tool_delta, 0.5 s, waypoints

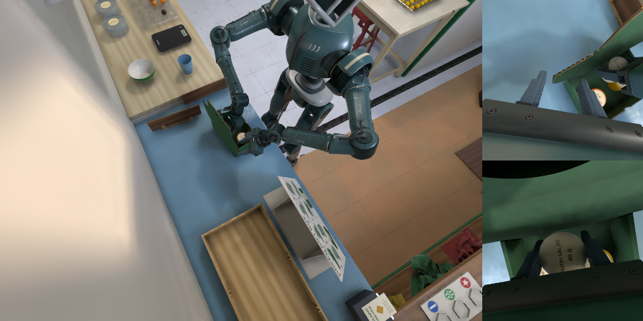R -78 1030 580, -35 91 -21, -56 -2 83, 58. L -2 945 444, -66 75 5, 8 0 100, 50. Base. Camera 1129, 0 93 37, 100 0 0

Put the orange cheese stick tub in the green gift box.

R472500569501501500494 L500501501500500500500 B500500500
